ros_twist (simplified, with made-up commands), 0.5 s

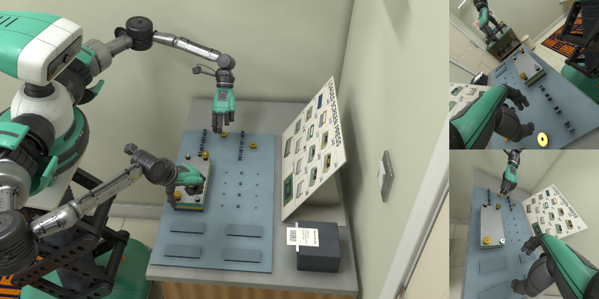R 469 -139 181, 0 -1 -100, 64 77 -1, 60, tips 15 9 124, 23 84 125, 6 84 125, -10 40 66, -21 39 60. L 511 289 89, -1 0 -100, 1 100 0, 33, tips 16 -23 125, 24 -71 126, 6 -71 125, -10 -41 66, -21 -39 59. Base. Camera 680 -966 1080, -9 75 -66, 99 10 -2

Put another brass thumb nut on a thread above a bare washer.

right_twist: {linear: {x: 0.000, y: 0.000, z: 0.000}, angular: {x: 0.00, y: 0.00, z: 0.00}}
right_gripper: {position: 0.060}
right_thumb: {thumb_x: 0.000, thumb_y: 0.000, thumb_z: 0.000}
right_index: {index_x: 0.000, index_y: 0.000, index_z: 0.000}
right_middle: {middle_x: 0.000, middle_y: 0.000, middle_z: 0.000}
right_ring: {ring_x: 0.000, ring_y: 0.000, ring_z: 0.000}
right_little: {little_x: 0.000, little_y: 0.000, little_z: 0.000}
left_twist: {linear: {x: 0.016, y: 0.069, z: -0.064}, angular: {x: 0.00, y: 0.01, z: 1.21}}
left_gripper: {position: 0.033}
left_thumb: {thumb_x: 0.000, thumb_y: 0.000, thumb_z: 0.000}
left_index: {index_x: 0.000, index_y: 0.000, index_z: 0.000}
left_middle: {middle_x: 0.000, middle_y: 0.000, middle_z: 0.000}
left_ring: {ring_x: 0.000, ring_y: 0.000, ring_z: 0.000}
left_little: {little_x: 0.000, little_y: 0.000, little_z: 0.000}
cmd_vel: {linear: {x: 0.000, y: 0.000}, angular: {z: 0.000}}
